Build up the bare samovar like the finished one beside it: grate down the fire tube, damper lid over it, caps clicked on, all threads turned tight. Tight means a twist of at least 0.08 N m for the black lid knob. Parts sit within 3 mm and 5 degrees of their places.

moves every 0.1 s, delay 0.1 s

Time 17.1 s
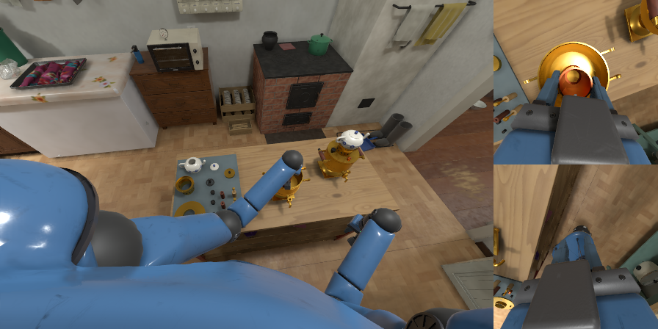C555 R611694299505600506569501428032e557651236 L551680370516591539592500462063e484639293 E514556

hold
hold
L500495497
L498486494
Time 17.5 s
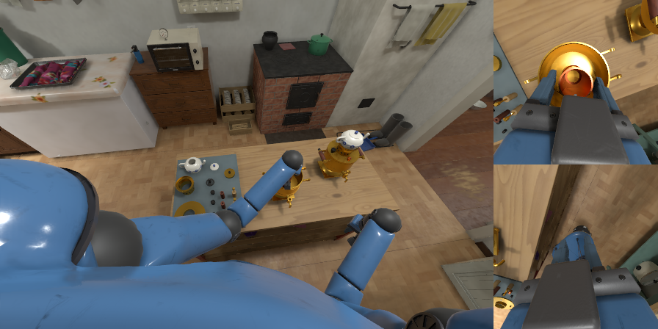C555 R611694299505600506569501428032e557651236 L551680370516591539592500462072e484639293 E514556

L496479491
L495474488
L486479491499500500500
L469493498
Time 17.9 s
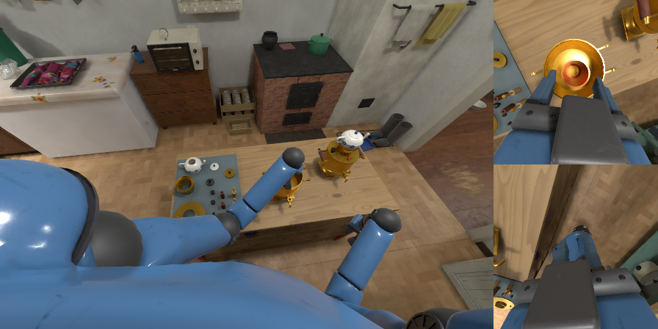C555 R611694299505600506569501428032e557651236 L549670365516591539592500461072e483640291 E514556

L456506503498500501500
L451510505498499502500
L451511506497499503460
L451513505496500504500
